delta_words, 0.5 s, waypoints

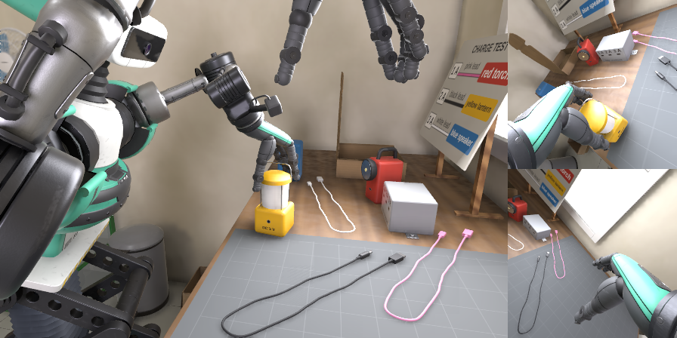R 89 7 365, 3 100 3, 99 -3 12, 96, tips 15 -12 123, 21 106 124, 4 106 125, -13 107 122, -28 104 102. L 45 234 689, 1 100 0, -77 1 -64, 92, tips 15 6 124, 21 -103 125, 4 -99 125, -12 -100 122, -28 -105 102. Base. Camera 351, 0 29 96, 100 1 0

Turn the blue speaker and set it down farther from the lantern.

R right 0t500500500 L left 1 up 65 tipaway 0 close 1t500500500i500499500m500499500r500500500l500502501 B500500500
